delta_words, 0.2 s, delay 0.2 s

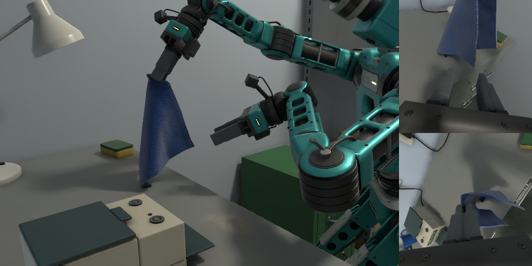R -99 100 891, -54 81 -24, 22 41 89, 4. L 39 245 877, -87 44 21, 22 -3 97, 41. Camera 1161, -1 26 97, 100 3 0

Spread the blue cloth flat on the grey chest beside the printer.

R right 0 tipaway 0 close 4 L right 12 down 6 away 32 tipnear 2 ccw 11 tipright 3
